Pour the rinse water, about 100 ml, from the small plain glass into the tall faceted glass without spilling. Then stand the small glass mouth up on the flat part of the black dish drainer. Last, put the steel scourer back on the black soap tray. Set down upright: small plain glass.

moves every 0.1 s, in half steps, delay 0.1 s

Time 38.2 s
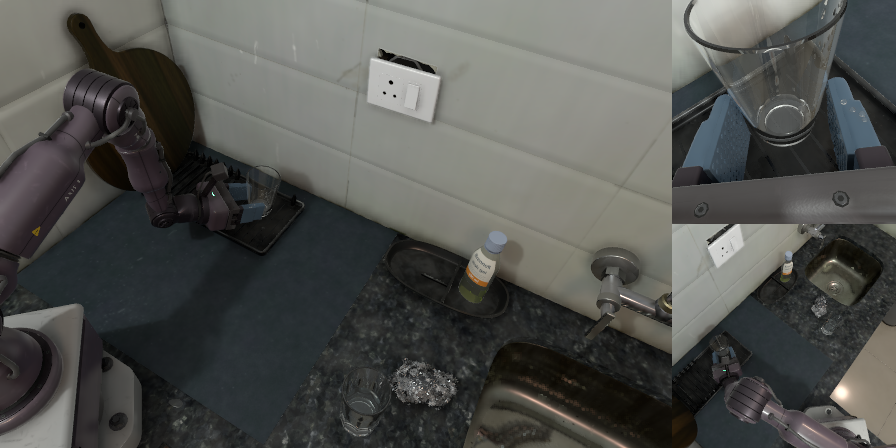C548 R471674418582531549551500414055e434586373

hold
hold
hold
hold
hold
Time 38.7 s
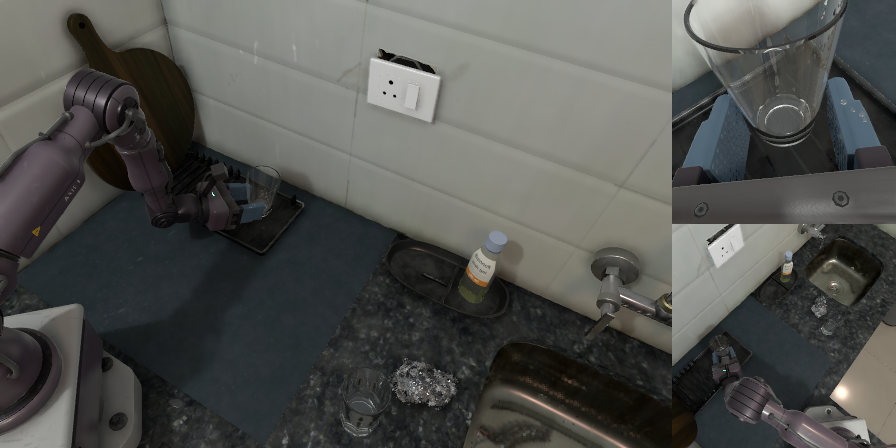C548 R471674418582531549551500414055e434586373

hold
hold
hold
hold
hold
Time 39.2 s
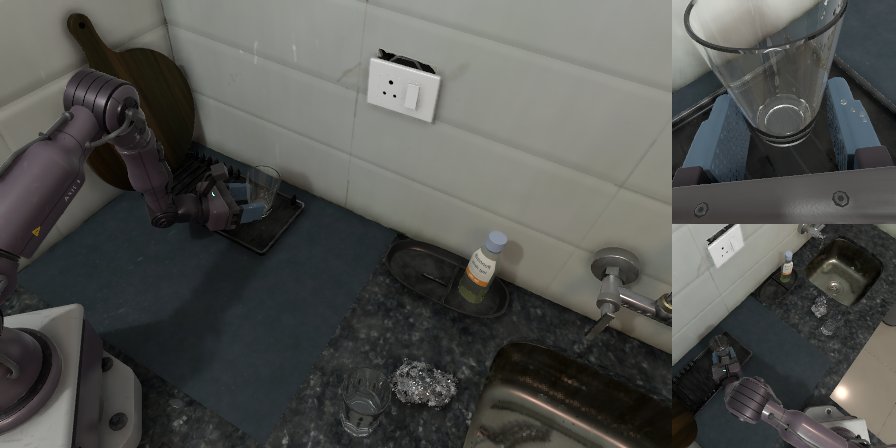C548 R471674418582531549551500414055e434586373

hold
hold
hold
hold
hold
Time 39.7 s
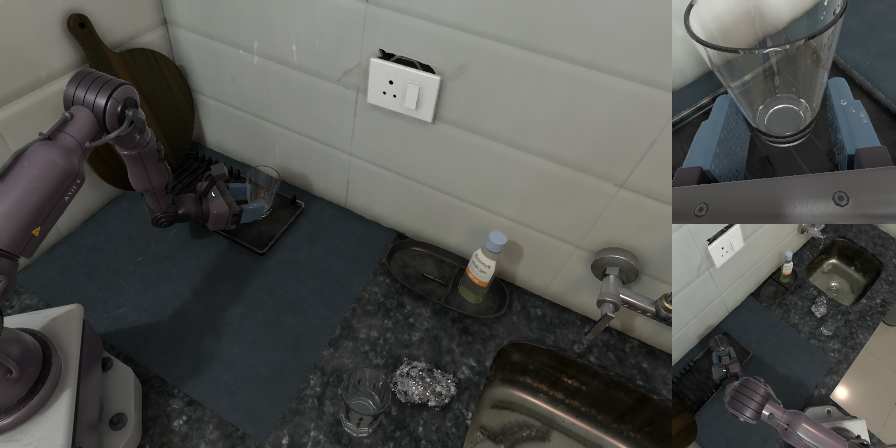C548 R471674418582531549551500414055e434586373

hold
hold
hold
hold
hold
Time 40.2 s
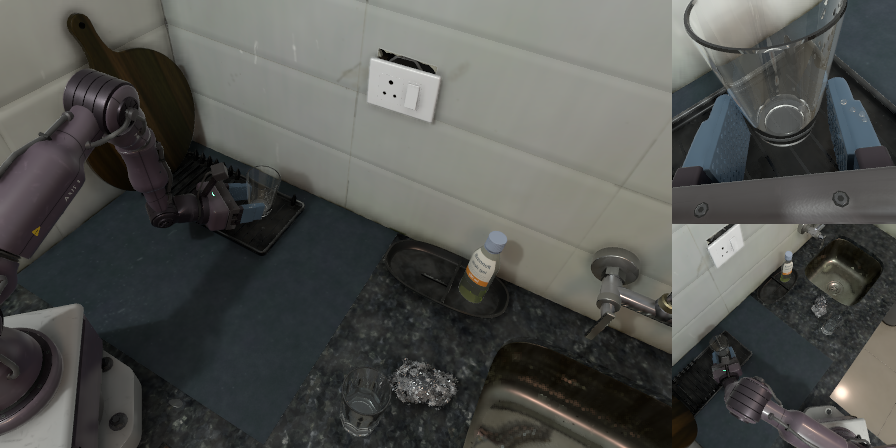C548 R471674418582531549551500414055e434586373

hold
hold
hold
hold
hold
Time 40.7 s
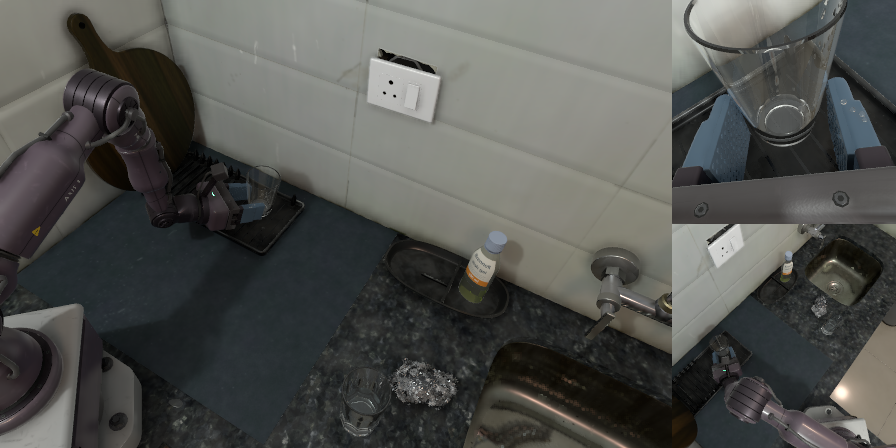C548 R471674418582531549551500414055e434586373

hold
hold
hold
hold
hold
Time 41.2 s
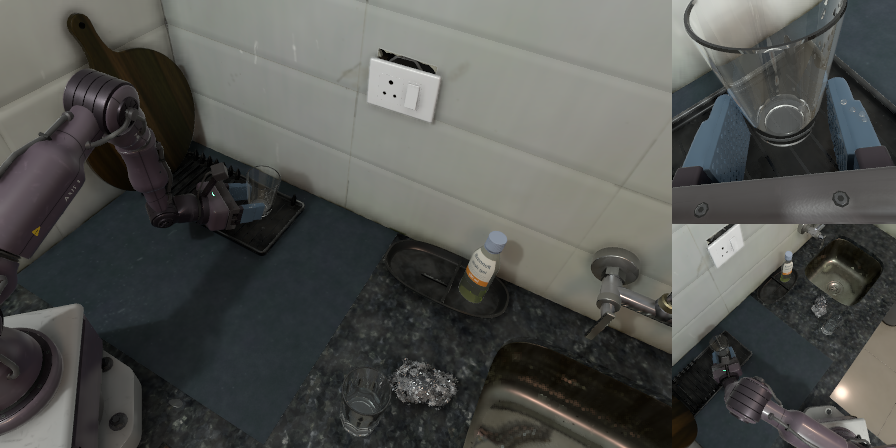C548 R471674418582531549551500414055e434586373

hold
hold
hold
hold
hold
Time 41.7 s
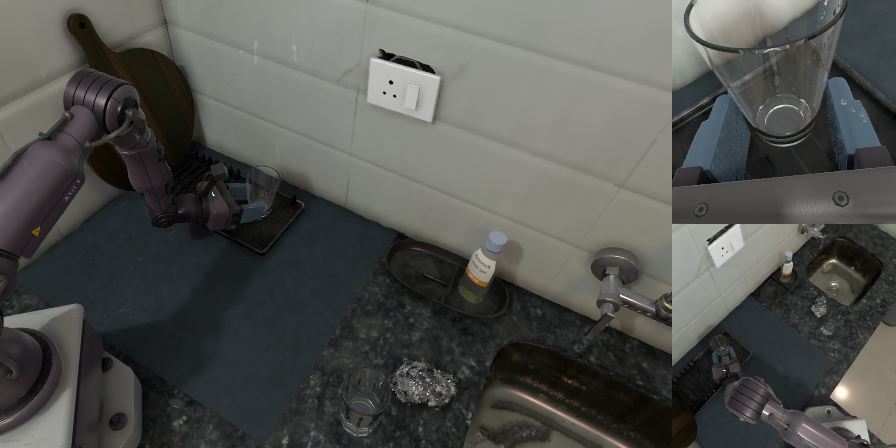C548 R471674418582531549551500414055e434586373

hold
hold
hold
hold
hold
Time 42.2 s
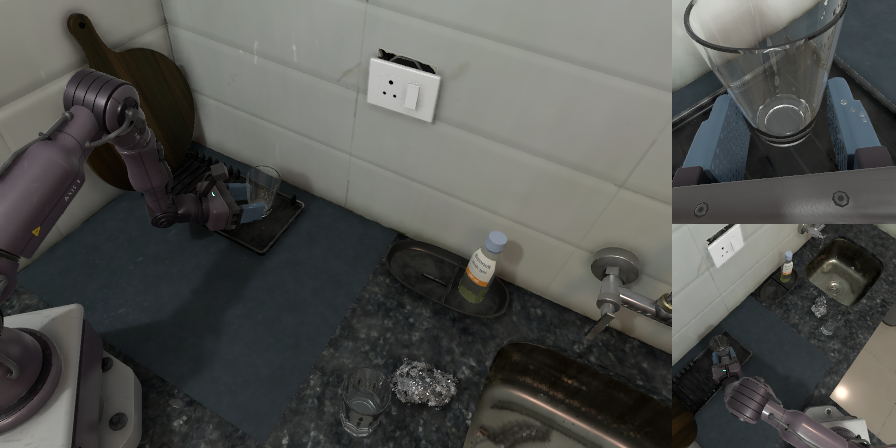C548 R471674418582531549551500414055e434586373

hold
hold
hold
hold
hold
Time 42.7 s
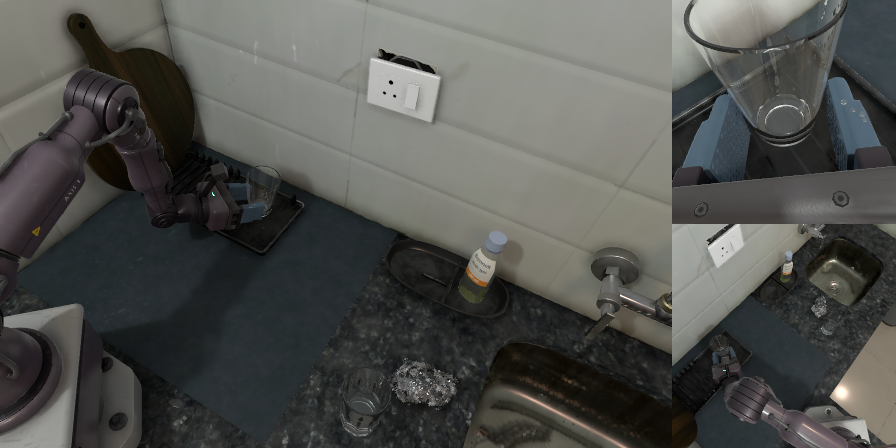C548 R471674418582531549551500414055e434586373

hold
hold
hold
hold
hold
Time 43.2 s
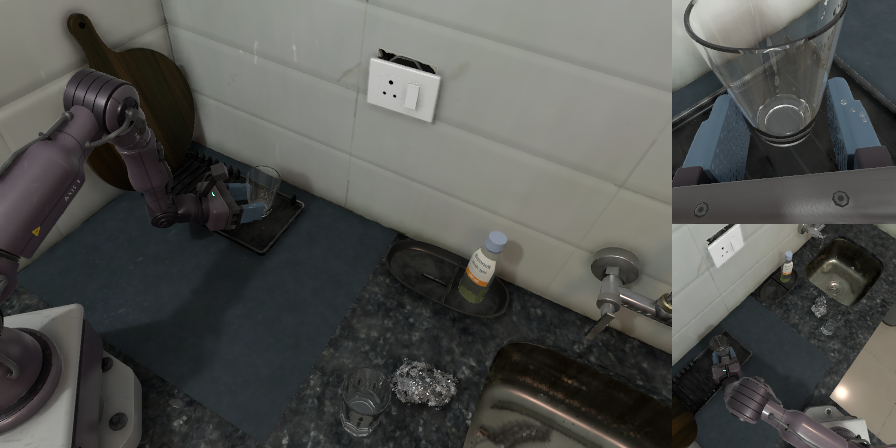C548 R471674418582531549551500414055e434586373

hold
hold
hold
hold
hold
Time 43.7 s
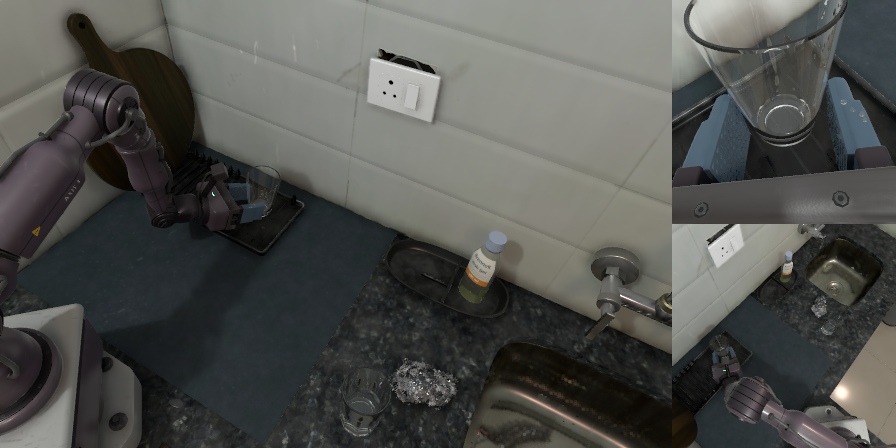C548 R471674418582531549551500414055e434586373

hold
hold
hold
hold
hold
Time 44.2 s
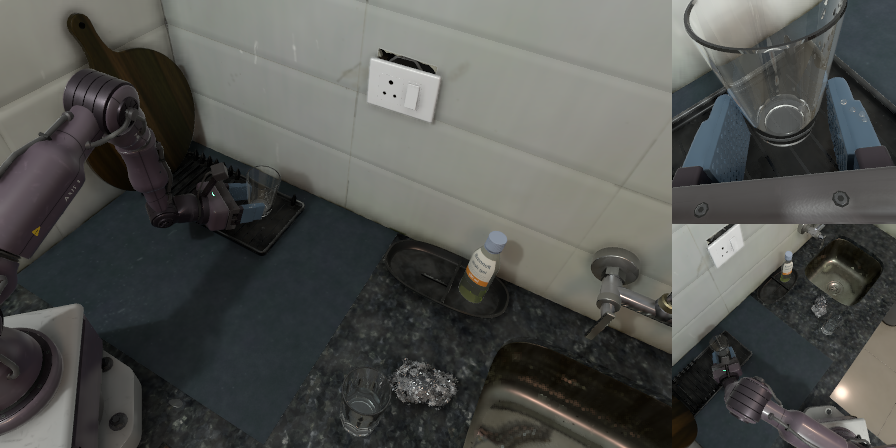C548 R471674418582531549551500414055e434586373

hold
hold
hold
hold
hold
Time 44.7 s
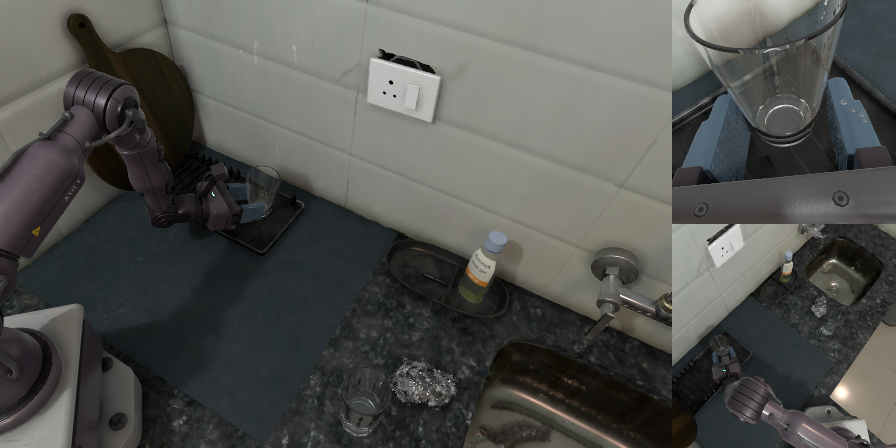C548 R471674418582531549551500414055e434586373

hold
hold
hold
hold
hold
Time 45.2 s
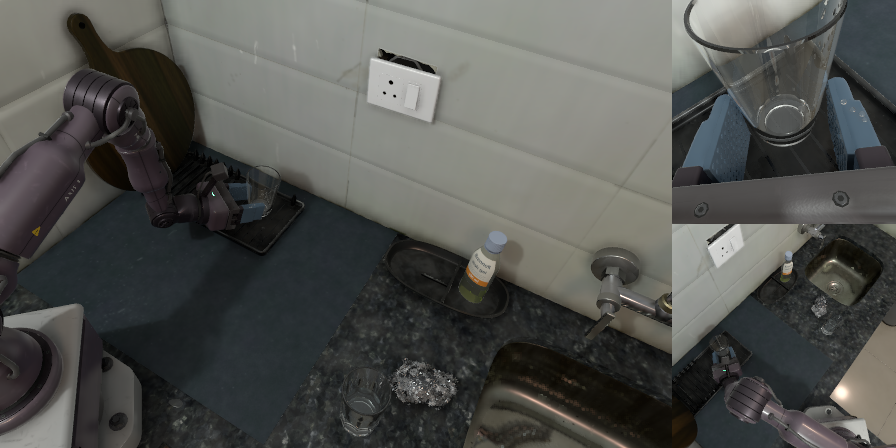C548 R471674418582531549551500414055e434586373

hold
hold
hold
hold
hold
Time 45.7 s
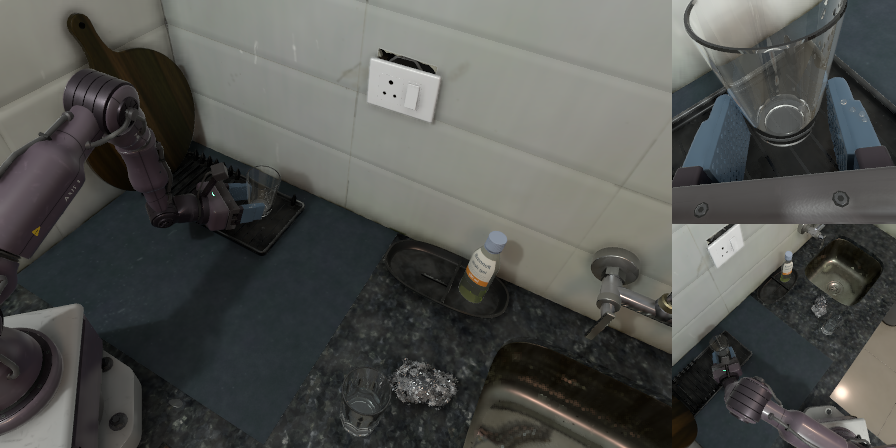C548 R471674418582531549551500414055e434586373

hold
hold
hold
hold
hold
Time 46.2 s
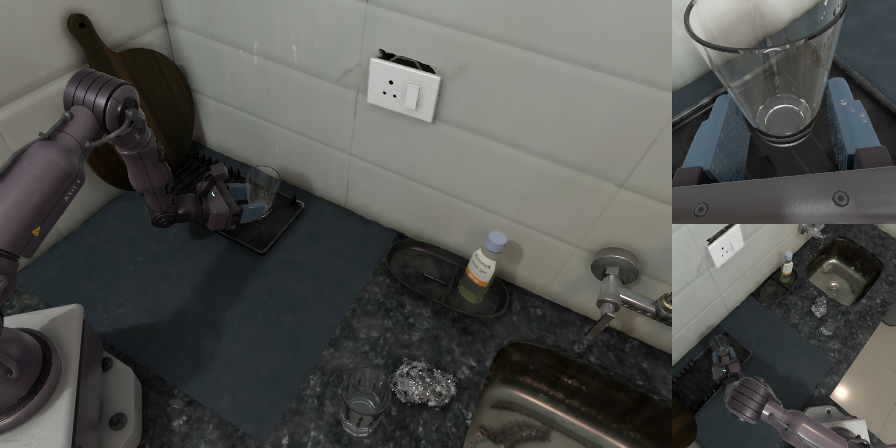C548 R471674418582531549551500414055e434586373

hold
hold
hold
hold
hold
